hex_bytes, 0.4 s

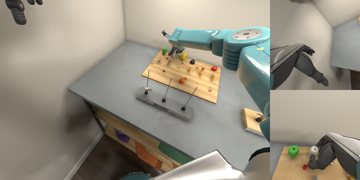R 256 434 666, -16 93 34, 87 -3 49, 15, tips 17 25 107, 17 65 108, 7 44 74. L -223 74 288, -14 99 -1, 27 2 -96, 96, tips 15 12 123, 21 -106 124, 4 -106 125. Base. Head -19 50. Camera 1319, 0 77 64, 100 0 0

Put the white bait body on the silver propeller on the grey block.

85179367780A8017E4FFF7FF81A7EC8097DC7E08008007DF800800800800800800000800800800800800800800800800800800800800800
